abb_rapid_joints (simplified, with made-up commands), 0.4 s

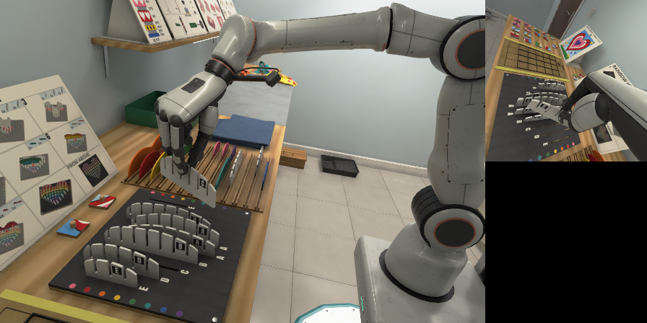R joints 2 10 92 19 73 -95, 629 122 988, 3 4 -100, 52 85 6, 0, tips 21 56 176, 23 76 178, 9 64 89, -15 61 80, -31 60 72. Torso joints 354. Base. Camera 407 641 1302, 17 -87 -46, -96 -25 12
MoveAbsJ [1.7,9.9,91.7,19.0,73.1,-94.9], v10, fine, tool0;
g_MoveTo 0.0;
Set_thumb [21.2,56.3,175.8];
Set_index [23.2,75.8,178.4];
Set_middle [9.1,64.4,89.0];
Set_ring [-14.8,61.0,79.7];
Set_little [-31.3,59.9,72.5];
Set_torso [354.1];
Set_base [0.0,0.0,0.0];

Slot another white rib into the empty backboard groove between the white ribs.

MoveAbsJ [-5.4,21.6,76.9,16.5,84.0,-104.7], v300, fine, tool0;
Set_thumb [22.9,69.5,171.6];
Set_index [25.4,61.6,173.0];
Set_middle [9.1,63.6,89.1];
Set_ring [-14.7,60.7,79.8];
Set_little [-30.7,59.8,72.4];
Set_base [0.0,0.1,0.0];
